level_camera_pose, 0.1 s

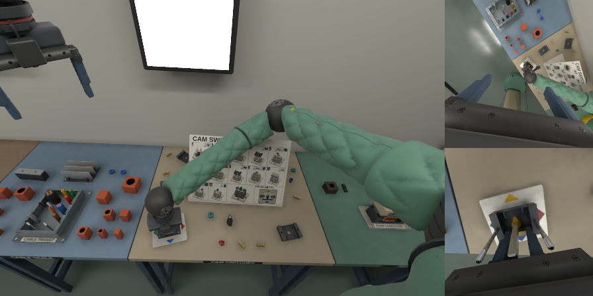R -164 762 339, 0 100 0, 97 0 25, 29. L -309 213 342, 0 100 0, 71 0 70, 110. Base. Camera 1681, 4 69 73, 100 -5 0
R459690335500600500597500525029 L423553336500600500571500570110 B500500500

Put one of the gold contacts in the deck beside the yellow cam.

R459691335500600500597500525044 L423553335
